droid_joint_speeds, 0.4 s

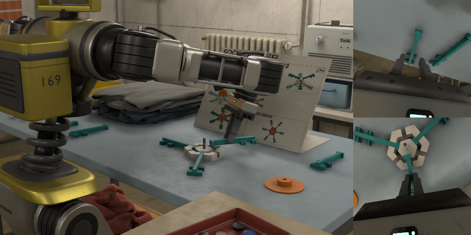R joints 77 27 -87 69 -81 90 -110, 479 -125 847, -30 16 -94, 47 88 0, 9. L joints 76 86 -90 103 -84 96 27, 285 439 868, -38 -7 -92, 19 -98 0, 38. Torso joints 386. Base. Camera -566 -936 1269, 69 68 -26, 70 -71 0

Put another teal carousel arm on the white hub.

[-0.01, -0.04, -0.01, -0.09, -0.01, 0.00, -0.07, 1.00, -0.17, -0.10, -0.09, -0.10, -0.06, -0.25, -0.03, 0.66, 0.000, 0.000, 0.000, 0.000]
